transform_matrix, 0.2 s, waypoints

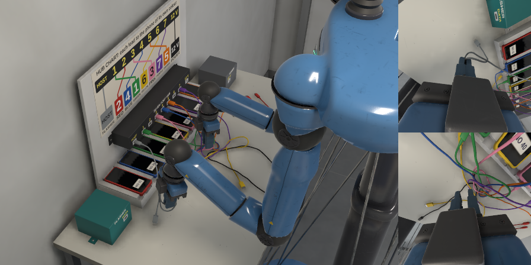R 465 -168 874, 0 -1 -100, 73 -69 1, 17. L 427 184 936, 15 -1 -99, 78 -61 13, 3. Base. Camera -89 1056 2106, 33 -68 -66, -90 -44 1
right matrix: 0.686 0.728 0.004 0.465 0.728 -0.686 -0.006 -0.168 -0.002 0.007 -1.000 0.874; gripper: 0.017
left matrix: 0.602 0.784 0.153 0.427 0.794 -0.608 -0.008 0.184 0.086 0.126 -0.988 0.936; gripper: 0.003
base: 0.000 0.000 0.000

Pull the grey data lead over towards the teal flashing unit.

right matrix: 0.640 0.768 0.000 0.469 0.768 -0.640 0.002 -0.145 0.002 -0.001 -1.000 0.871
left matrix: 0.579 0.812 0.079 0.414 0.815 -0.580 -0.011 0.165 0.037 0.071 -0.997 0.912; gripper: 0.005
